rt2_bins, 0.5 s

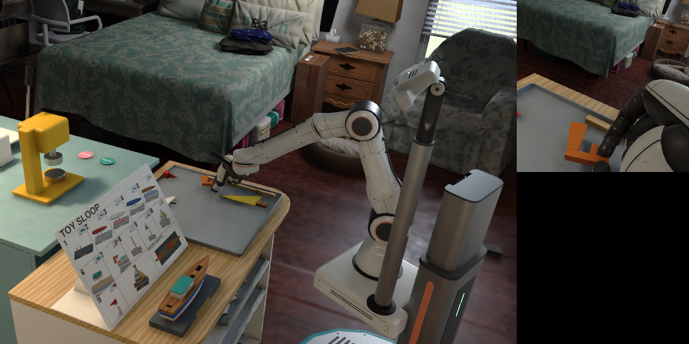R 685 195 35, 41 20 -89, 58 -81 9, 0, tips 25 52 154, 26 79 157, 9 63 92, -14 60 82, -31 59 74. Base. Camera -617 1375 1070, 59 -65 -48, -70 -71 9

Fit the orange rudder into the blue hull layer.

0 104 152 134 73 124 171 254 129 130 127 129 127 127 128 129 126 128 129 127 127 129 127 128 128 128
